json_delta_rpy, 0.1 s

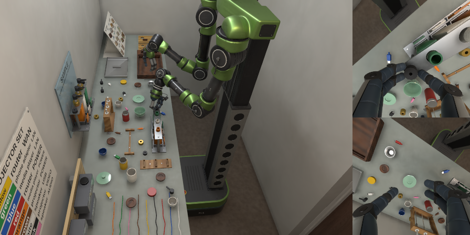R 404 -375 276, 1 0 -100, -58 82 0, 53, tips 0 -36 145, 12 35 147, -12 35 146. L 369 -83 153, -3 -4 -100, 67 74 -5, 24, tips 0 22 145, 12 -19 146, -12 -19 147. Base. Camera 466 1187 1288, -13 -71 -69, -99 12 7

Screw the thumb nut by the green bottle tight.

{"left": {"position": {"x": -0.3, "y": -0.3, "z": -0.6}, "rotation": {"roll": -0.1, "pitch": 0.1, "yaw": -5.7}, "grip": 0.15, "thumb": {"thumb_x": 0.0, "thumb_y": -1.7, "thumb_z": 0.4}, "index": {"index_x": 0.0, "index_y": 1.4, "index_z": -0.5}}}
